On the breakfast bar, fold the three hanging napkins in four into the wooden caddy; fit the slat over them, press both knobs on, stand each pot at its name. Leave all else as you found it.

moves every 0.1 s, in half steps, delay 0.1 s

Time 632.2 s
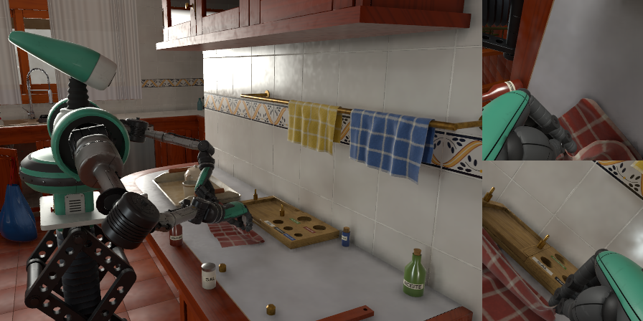C514 R501632563539585536562447558000t511549623i522549625m500555627r487547622l473549610e442583453 L476632617562572468575457550000t510446620i521456623m501444629r488453622l472451609e390570670

R517470517499508503500m505484492 L534470523499506503500
R521470518499508503500 L539472524499504503500
R525474516497508503500 L543476523499504503500
R532480516497508503500 L546480521499504503500e543488471
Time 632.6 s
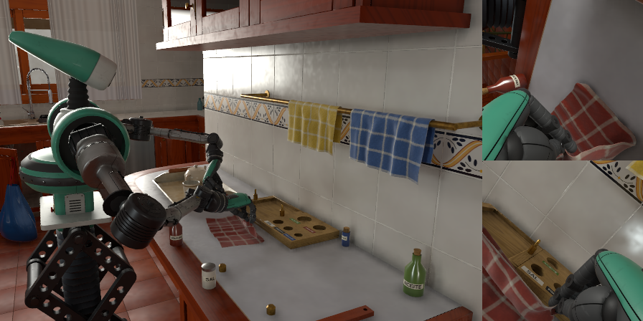C514 R505626567540586532567449554000t512549623i522549625m502556627r487547622l473549610e445585456 L484626622560572465578459548000t510446620i521456623m501444629r488453622l472451609e395568667

R540484515497506503500 L553484521499502503500e551484464
R542486514497506503500 L553488517499502503500
R536492510497506503500 L543494512499502503500
R507504502500504500500 L514504503
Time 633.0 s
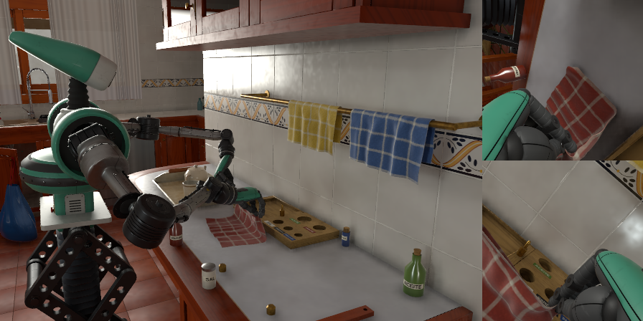C514 R513623570539588528571452552000t512549623i522549625m503556628r487547622l473549610e449587461 L494623626557573462580461546000t510446620i521457623m501444629r488453622l472451609e405566659

R478514493503500497500 L482516496501500497500
R457526488502500495500e480500480 L458524490502500495500
R448530487502500495500 L448530487504500494500
R450532487502500495500 L450532487
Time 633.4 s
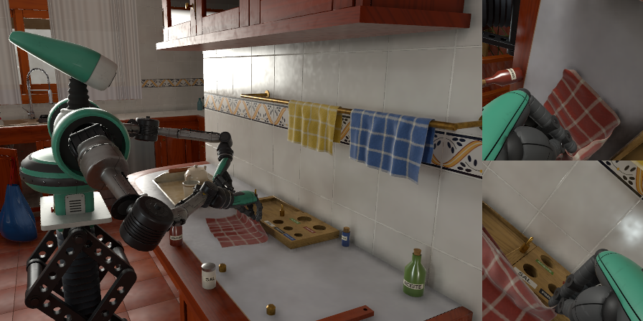C514 R509627568541587529570450551000t512549623i522549625m503556628r487547622l473549610e448588460 L490627625558572463579459545000t510446620i521457623m501444629r488453622l472451609e404567660

R455532487505500496500 L455530489503500497500
R458532486 L457530488501500497500
R458532486501500497500 L457530488501500497500
R459532487 L457532488e470506517
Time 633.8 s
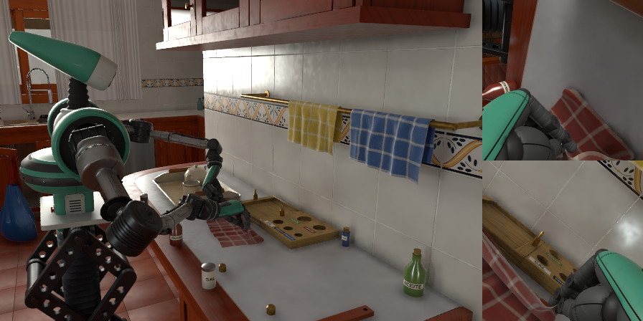C514 R499634565543585531569447550000t512549623i522549625m503556628r487547622l473549610e442590457 L481633622560572464578457545000t510446620i521457623m501444629r488453622l472451609e395570666

R460532489 L460532489
R464530490 L464530490
R469528490 L471526492
R478520493 L479518495
